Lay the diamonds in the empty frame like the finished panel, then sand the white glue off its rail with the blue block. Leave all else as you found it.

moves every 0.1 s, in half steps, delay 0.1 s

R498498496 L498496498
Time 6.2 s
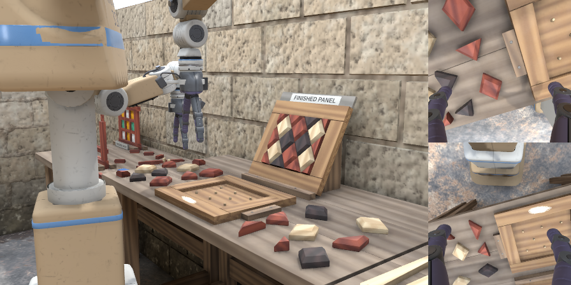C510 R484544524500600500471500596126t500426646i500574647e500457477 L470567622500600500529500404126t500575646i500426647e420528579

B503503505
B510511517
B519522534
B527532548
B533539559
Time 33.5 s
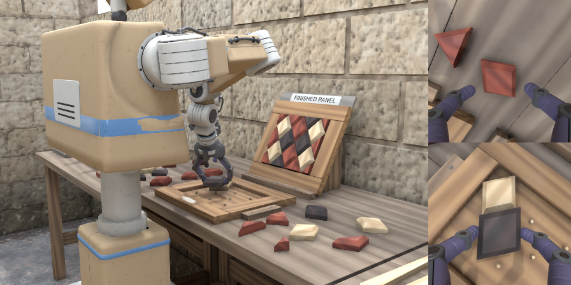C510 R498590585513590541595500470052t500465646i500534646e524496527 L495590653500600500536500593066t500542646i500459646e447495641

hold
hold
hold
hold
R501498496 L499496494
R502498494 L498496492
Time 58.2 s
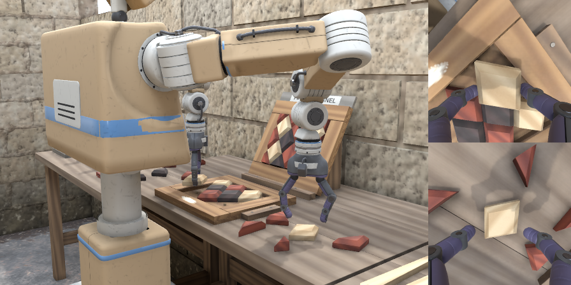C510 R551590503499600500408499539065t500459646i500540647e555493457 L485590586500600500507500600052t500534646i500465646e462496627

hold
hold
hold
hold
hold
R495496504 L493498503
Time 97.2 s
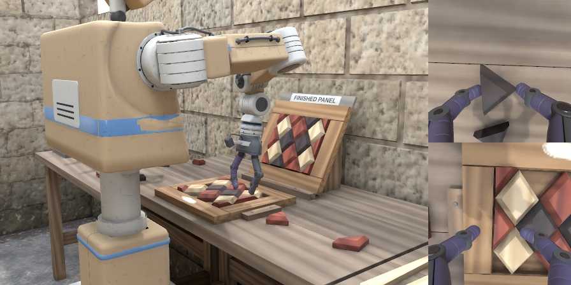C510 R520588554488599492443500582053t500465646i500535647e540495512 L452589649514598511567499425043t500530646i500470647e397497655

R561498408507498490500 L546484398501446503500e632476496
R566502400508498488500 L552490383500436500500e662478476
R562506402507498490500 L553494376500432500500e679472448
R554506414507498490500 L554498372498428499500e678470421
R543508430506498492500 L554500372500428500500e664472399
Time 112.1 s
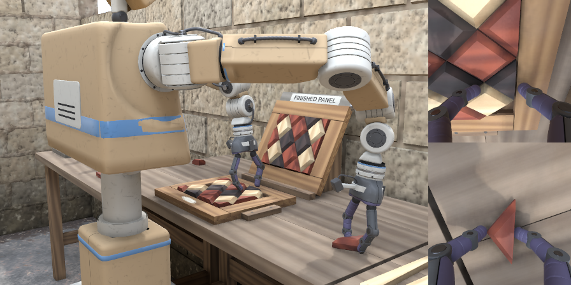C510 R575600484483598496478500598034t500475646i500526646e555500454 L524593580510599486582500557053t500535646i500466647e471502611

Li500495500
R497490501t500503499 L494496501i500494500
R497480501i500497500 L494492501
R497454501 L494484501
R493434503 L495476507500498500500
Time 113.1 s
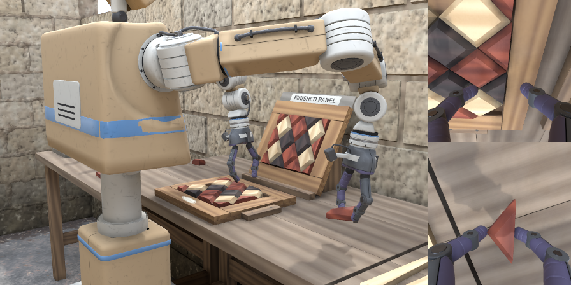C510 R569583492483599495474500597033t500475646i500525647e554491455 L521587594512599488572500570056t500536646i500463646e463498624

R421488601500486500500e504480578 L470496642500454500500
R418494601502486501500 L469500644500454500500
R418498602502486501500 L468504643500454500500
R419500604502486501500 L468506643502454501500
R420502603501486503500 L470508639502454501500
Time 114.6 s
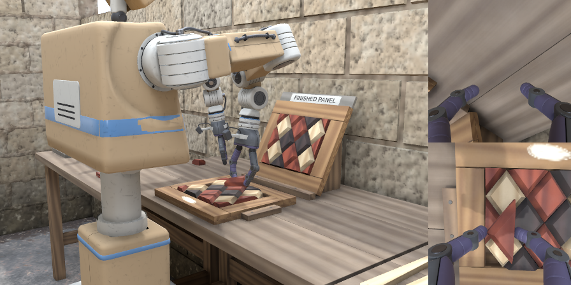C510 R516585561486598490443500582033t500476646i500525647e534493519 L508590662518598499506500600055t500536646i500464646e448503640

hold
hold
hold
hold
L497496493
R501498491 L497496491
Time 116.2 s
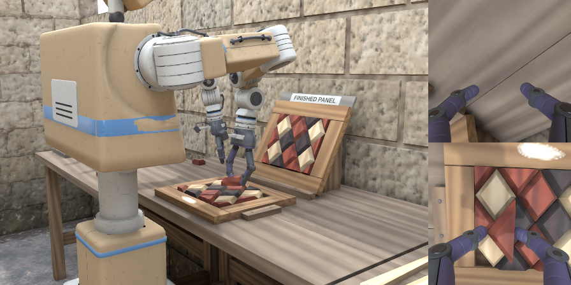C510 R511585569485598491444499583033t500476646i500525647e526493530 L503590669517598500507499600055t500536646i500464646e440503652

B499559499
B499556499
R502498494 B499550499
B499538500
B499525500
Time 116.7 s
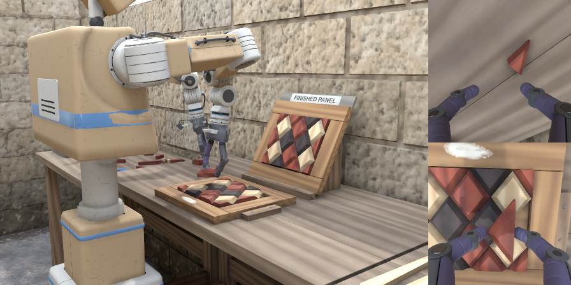C510 R494585593486598490444500583033t500476646i500525647e511493551 L486590693518598499507500600055t500536646i500464646e425503674

hold
hold
hold
hold
hold
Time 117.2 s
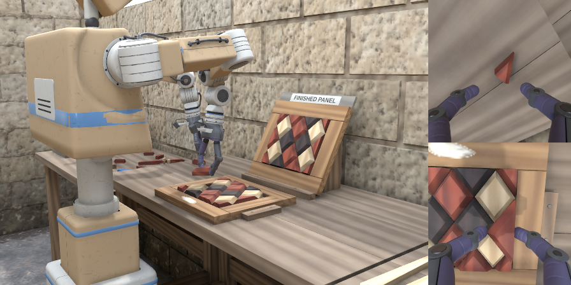C510 R493585595485598490444500583033t500476646i500525647e509493553 L484590695517598499507499600055t500536646i500464646e424503676

hold
hold
hold
R498510496
R496524499
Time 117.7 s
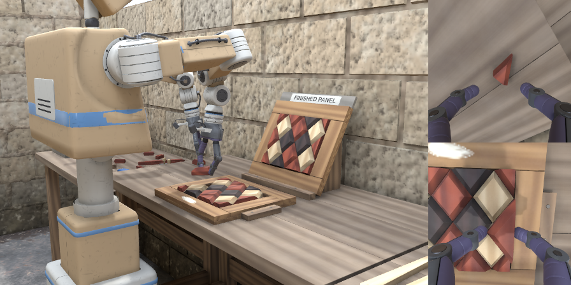C510 R492585596486598490444500583033t500476646i500525647e509494553 L484590696518598499507500600055t500536646i500464646e424503676

R496526499
R497520498
R499510497
R499502497
hold
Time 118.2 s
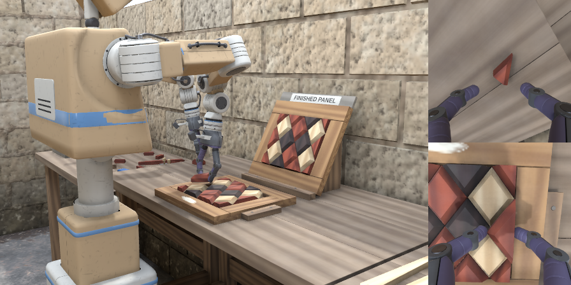C510 R492590596486598490444500583033t500476646i500525647e508497554 L484590696518598499507500600055t500536646i500464646e424503676

hold
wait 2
R499502497 L494508498t500495499i500505500
R499504497 L492520502
R498506496 L492530502t500495500i500505500
R498504496 L494534498t500496500i500505500
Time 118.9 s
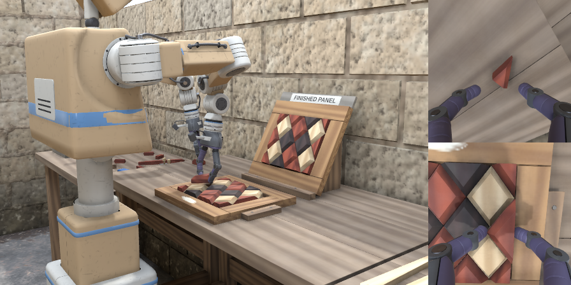C510 R492591596486598490444500583033t500476646i500525647e508498555 L483593696518598499507500600047t500532646i500468646e424505675

R498502496 L495530497t500498500
L496520495t500498500
L499508494t500498500i500503500
Lt500501500i500501500
Lt500499500
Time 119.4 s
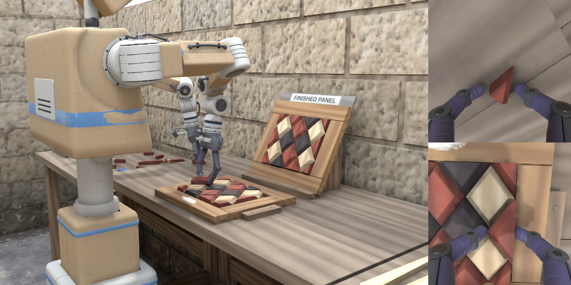C510 R491592596486598490444500583033t500476646i500525647e508499555 L483600697518598499507500600039t500528646i500473646e425509674

Li500499500
Lt500499500
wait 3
R497500498
hold
R499498497
hold
L495496497500498500500
L495496497499498502500
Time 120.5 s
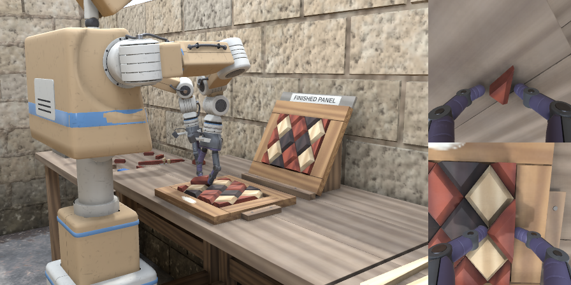C510 R491592596486598490444500583033t500476646i500525647e508499555 L483600697518598499506500600039t500528646i500472646e425509674

L495496497
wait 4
Rt500501500i500498499 L496496495t500496500i500505500
Rt500501500i500499500
Rt500498500i500502500 Lt500496500i500505500
Rt500495500i500504500 Lt500496500i500505500
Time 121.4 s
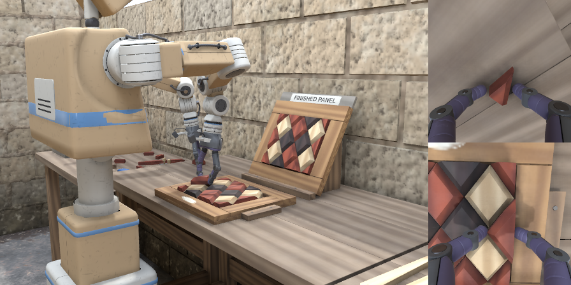C510 R491592597486598490444500583034t500476646i500526647e508499555 L483600697517599499506500600031t500524646i500476646e425509674

Rt500489500i500510500 Lt500496500i500505500
Rt500487500i500508500 Lt500496500i500505500
Rt500487501i500505500 L496496495t500499500i500503499
Rt500492500
R498496496t500495500 L496492495t500499499
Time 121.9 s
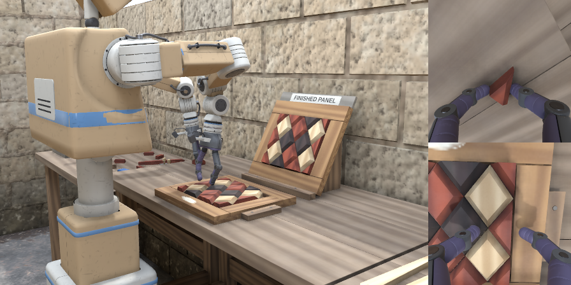C510 R491592597486598490444500583055t500463646i500535647e508499555 L483600697517599499506500600026t500522646i500479647e425509674

R498488496 L496486495t500497499i500503499
R501466496t500501501 L495466497
R501438496t500504501 L497438498
R508422484501492498500t500505500e507434483 L499420487500494500500
R521420466501478498500e510422471 L499418473500486500500
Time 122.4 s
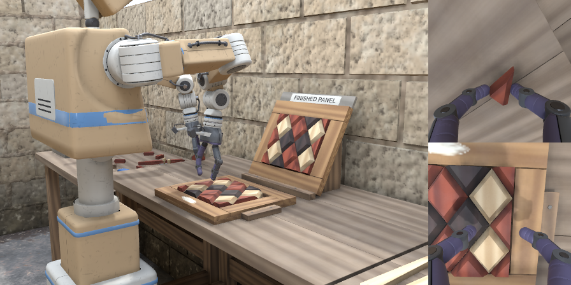C510 R492583596486599491443500582056t500462646i500535647e509490552 L483591697517599499506500600025t500522646i500479646e422502677

R543432437502460497500 L498434446500470500500
R563450410504440498500 L501452416499450502500
R581470391505426496500 L508468392500434500500e512480489
R587488383507422497500 L509484376500424500500e536470469
R585496381507420497500 L507496372499420502500e554464452
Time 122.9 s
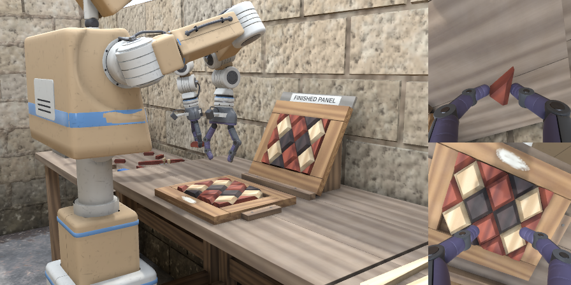C510 R507570576494599490411499546054t500464646i500535647e519475531 L484578678517598507466500594025t500522646i500479646e422494676

R586500380507416497500 L507502369499418502500e570470432
R588498381508416498500e528496374 L508504370500416500500e576472416
R588500381510416500500e523516363 L507508369500416500500e576480402
R581500388507424500500e513532374 L508508382498424499500e566486400
R573502400504430501500 L504508394498430499500e553492403
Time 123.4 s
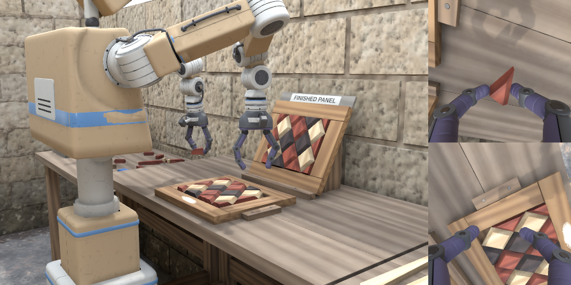C510 R531571545500600497403499474054t500464646i500535647e526476496 L486580644508598516411499546025t500521646i500479646e441487654

R554500428504448501500 L501506423498448499500e536500425
R530498460503468499500 L499504456497468501500
R510496485499484497500 L497502483497486501500
R502496497498494499500
R498496499 L497498501
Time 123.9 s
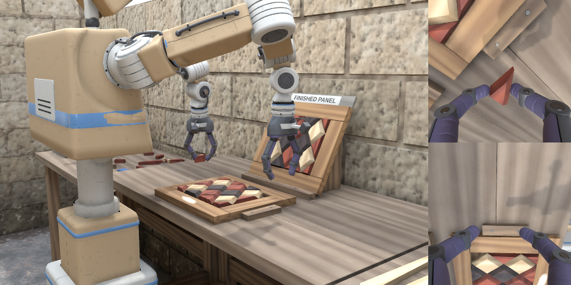C510 R541571531500600500418500443054t500464646i500535647e524478485 L487582630502599517401499515025t500521646i500479646e445488644

L498496499
hold
hold
hold
R497496505 L497498505
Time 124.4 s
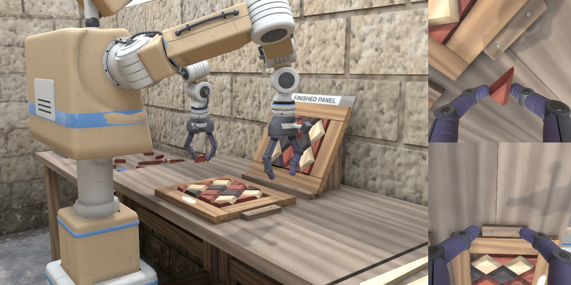C510 R541571531499600500418499443054t500464646i500535647e524478485 L487582630502599517401499515025t500521646i500479646e446488644

R496496507 L496498507
hold
hold
hold
B500498500
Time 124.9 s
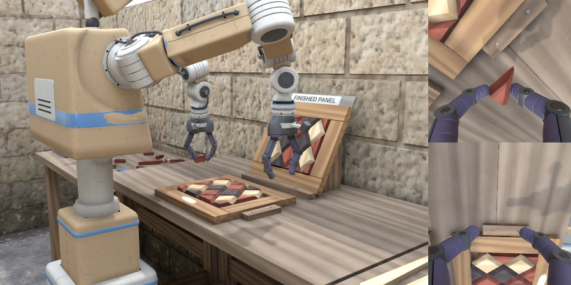C510 R541571532499600500418499443054t500464646i500535647e525478486 L487582630502599517401499515025t500521646i500479646e445488644

B500492500
B501481501
B502469501
B503458501
B503448500
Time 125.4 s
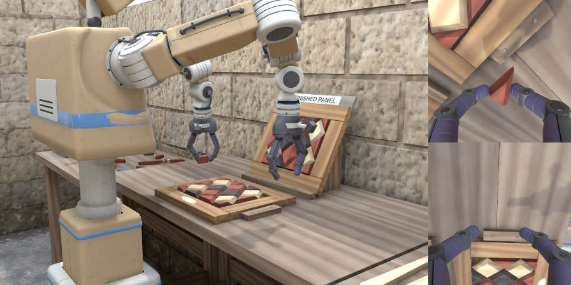C510 R547571525500600500418500443054t500464646i500535647e532478476 L492582624502599517401500515025t500521646i500479646e453488635

B503441501
B503437501
B504433501
B504433501
B504433501
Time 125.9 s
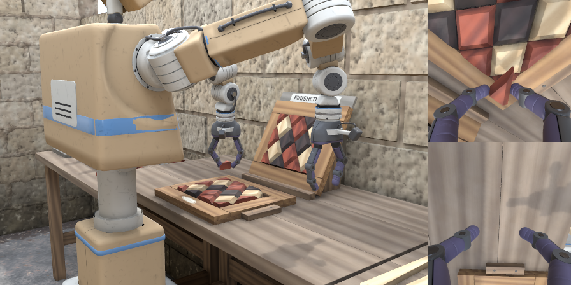C510 R567571499500600500418500443054t500464646i500535647e553478450 L512582597502599517401500514025t500521646i500479646e473488608

B503440500
B503445500
B502453501
B502463501
B501473500
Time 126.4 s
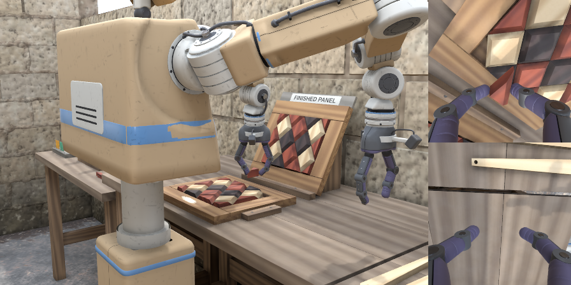C510 R585571476499600500418499443054t500464646i500535647e570478429 L530582574502599517401499514025t500521646i500479646e489488587

B501484500
hold
hold
hold
hold
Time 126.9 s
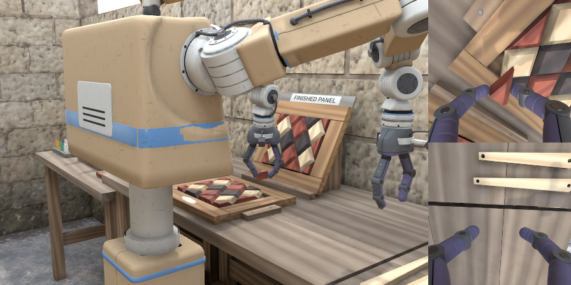C510 R588571472500600500418499443054t500464646i500535647e572478426 L533582570502599517401500514025t500521646i500479646e492488584

hold
R498498499 L505516493
L507536490501502498500
L506540492
L503530495
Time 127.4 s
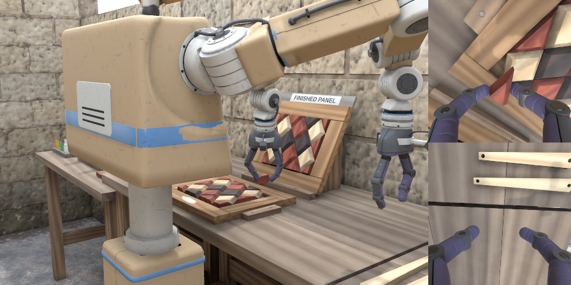C510 R589571472499600500418499443054t500464646i500535647e572478426 L535587568502598517401500515025t500521646i500479646e493492581

L499518497
hold
hold
hold
hold
hold
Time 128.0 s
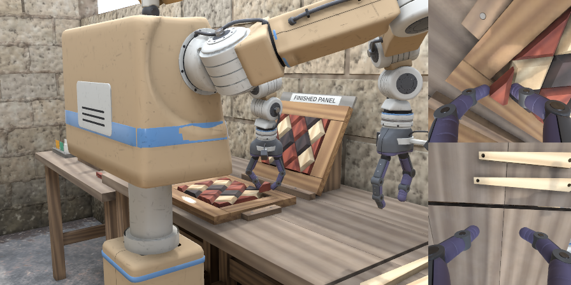C510 R589571472499600500418499443054t500464646i500535647e572478426 L535590568503598517401500515025t500521646i500479646e494494580

hold
L497498498
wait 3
L495502504
L494506505
L495506504
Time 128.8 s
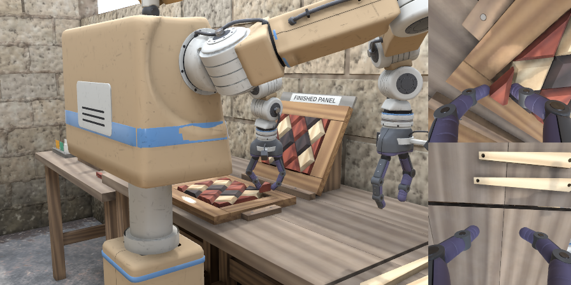C510 R589571472499600500418499443054t500464646i500535647e572478426 L535591568503598517401500515025t500521646i500479646e494495580

L496504502
L497502501
hold
hold
Lt500499500i500502500
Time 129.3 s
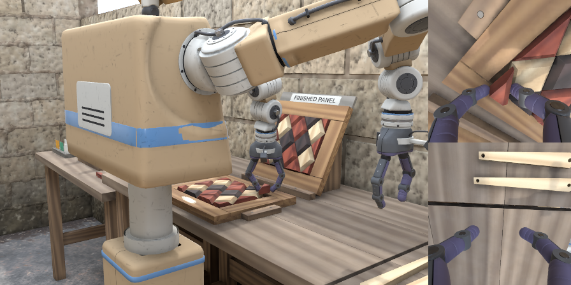C510 R588571472499600500418500443054t500464646i500535647e572478426 L535592568502598517401500515025t500521646i500479646e494495580

Lt500501500i500501500
Lt500502500i500498500
Lt500505500i500496500
Lt500510500i500490499
Lt500512501i500491500
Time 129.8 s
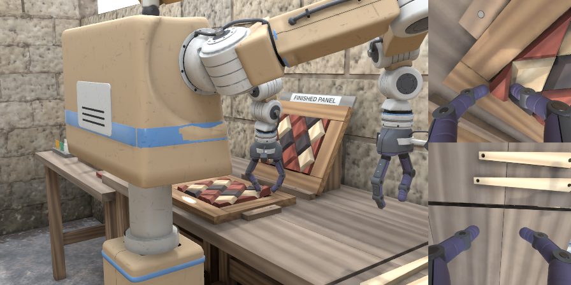C510 R589571472499600500418499443054t500464646i500535647e572478426 L535592568502598517401500515034t500525645i500475647e494495580

Lt500511501i500494500
Lt500508500
Lt500506500
L497496501
L497494501t500501501
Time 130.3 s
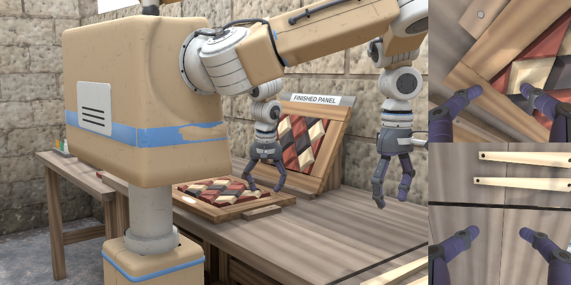C510 R589571472499600500418499443054t500464646i500535647e572478426 L535592568502598517401500515051t500537646i500469647e494495580

L497492501t500498501
L494484501t500496500
L494474501t500496500
L486470513500498500500t500497500
L471472531500494500500
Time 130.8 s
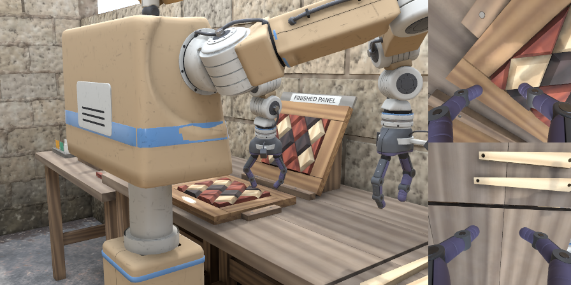C510 R589571472499600500418499443054t500464646i500535647e572478426 L534588569503598517401500515047t500533646i500469647e493492582

L450476555503488499500e472476554
L427480581504480501500e457478577
L413482598504476501500e444478585
L403484608504474501500
L403484608504474501500
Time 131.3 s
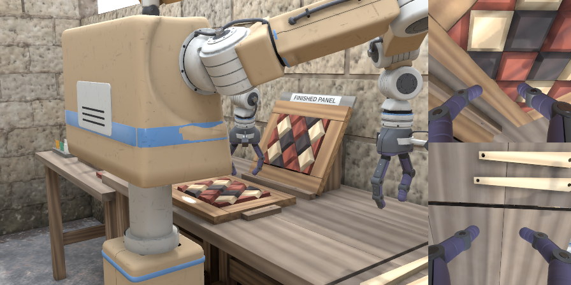C510 R588571472499600500418499443054t500464646i500535647e572478426 L516583591500598521400501497046t500532646i500469647e480486603

L402486610503472502500
L404490607505474503500e417490564
L405492607506474502500e413492556
L405494607506474502500e406498552
L404500607503474502500e407506543
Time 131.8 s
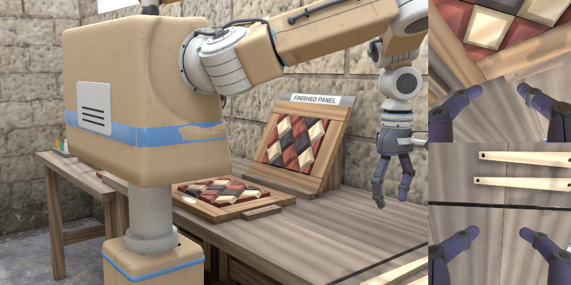C510 R588571472499600500418499443054t500464646i500535647e572478426 L491581620494597524404501473046t500532646i500469647e454484622

L405504607505474503500e407510536
L406504608506474502500e414512526
L405506609506474502500e421514519
L403510608505474503500
L404512607505474503500
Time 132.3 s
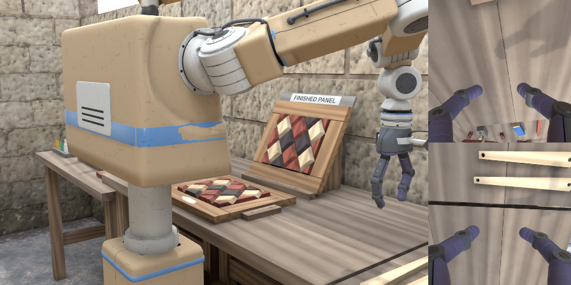C510 R588571472499600500418500443054t500464646i500535647e572478426 L465583649486596524413500451046t500532646i500469647e430488628

L407512606505474503500
L409512607508474503500e465538505
L406512608507474505500e476538503
L408510602507476505500e495538504
L422506592505480503500e517534504
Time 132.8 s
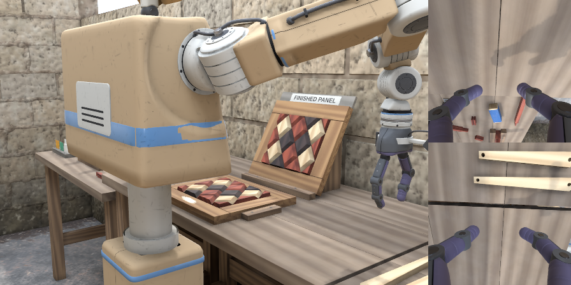C510 R588571472500600500418500443054t500464646i500535647e572478426 L440587678478595523427499432046t500532646i500469647e421496630

Re501504506 L445504566505484503500e528530502
L468502539504490501500
L489498516
hold
L501496498502500501500
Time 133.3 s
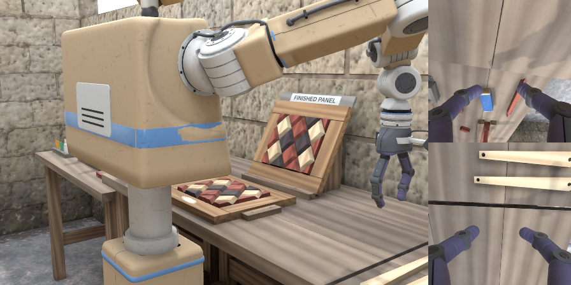C510 R588571472500600500418500443054t500464646i500535647e572479426 L432588688475594523433500426046t500532646i500469647e424501630

hold
hold
B500503500
B500513500
B500527500
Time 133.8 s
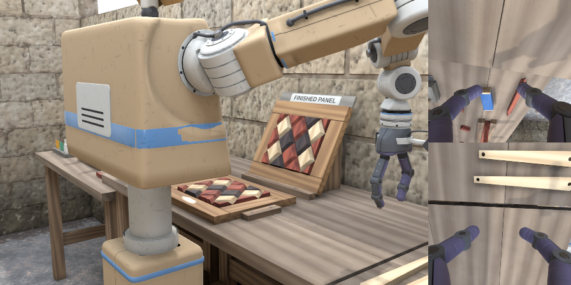C510 R588572473499600500418499443054t500464646i500535647e571479427 L431588689474594523433500426046t500532646i500469647e423501632

B500541499
B500551499
B500559499
B500560500
B500560500
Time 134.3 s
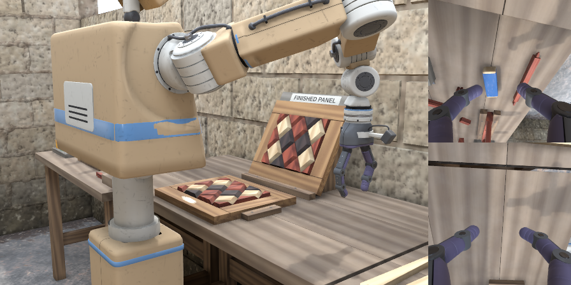C510 R572571496500600500418499443054t500464646i500535647e556479449 L416588712475594523433500426046t500532646i500469647e408501654

B500555500
B500546499
B500534500
B500519500
hold
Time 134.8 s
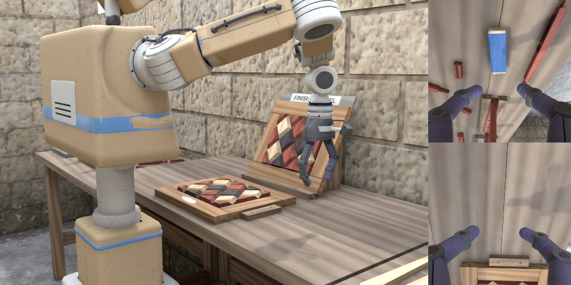C510 R559571514500600499418499443054t500464646i500535647e543479466 L404589730475594523433500426046t500532646i500469647e396500671

hold
hold
hold
hold
hold
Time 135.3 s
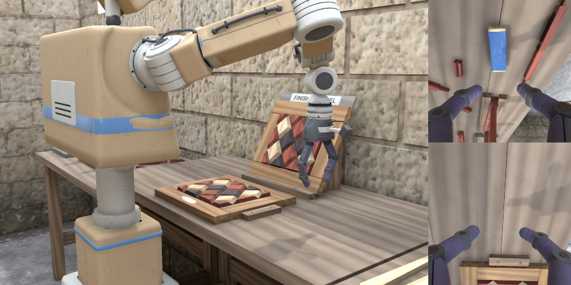C510 R560571513500600500418499443054t500464646i500535647e543479467 L404588730475594523433500426046t500532646i500469647e396501672

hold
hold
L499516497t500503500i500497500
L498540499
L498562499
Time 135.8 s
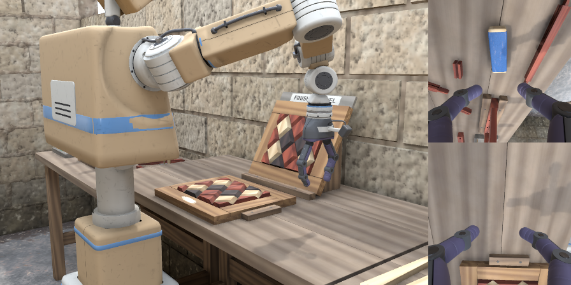C510 R560571513500600500418500443054t500464646i500535647e543479467 L404593730474594523433500426050t500534646i500467647e398503671

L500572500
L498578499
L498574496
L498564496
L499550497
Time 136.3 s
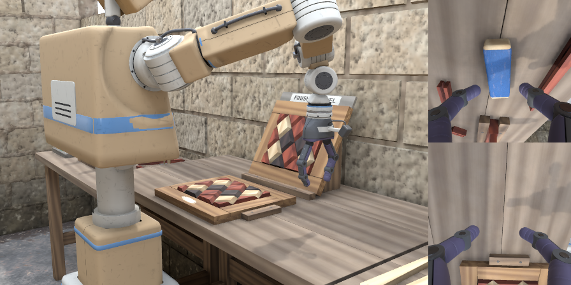C510 R560571513500600500418500443054t500464646i500535647e543479467 L404613730474594523433500426052t500535646i500466647e407519669

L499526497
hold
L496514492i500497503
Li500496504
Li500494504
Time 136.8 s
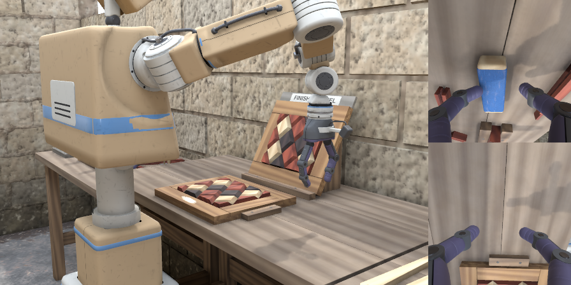C510 R560571513499600500418500443054t500464646i500535647e543479467 L405615732476594525433502426047t500535646i500471644e410523667

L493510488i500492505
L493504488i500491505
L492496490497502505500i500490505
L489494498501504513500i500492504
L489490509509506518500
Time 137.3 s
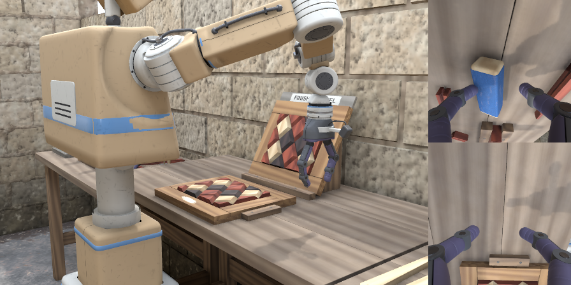C510 R560571513499600500418499443054t500464646i500535647e543479467 L404614732473593526432501427058t500535646i500460649e409522668

L489496512511506520500i500501501
L492504509510506517500i500504499
L495514504508504510500i500506498
L497518498i500505498
L501514496i500503498
